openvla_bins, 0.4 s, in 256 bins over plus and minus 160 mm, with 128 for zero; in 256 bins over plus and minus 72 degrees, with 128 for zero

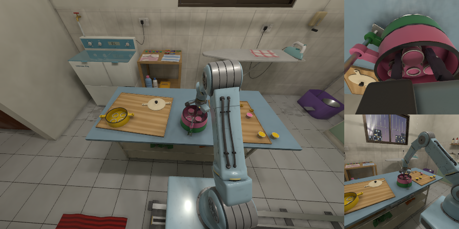R 185 -25 816, 0 67 74, 46 66 -60, 46. Base. Camera 675, 0 -67 -74

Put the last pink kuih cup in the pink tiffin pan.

131 111 111 128 128 128 163 128 128 128
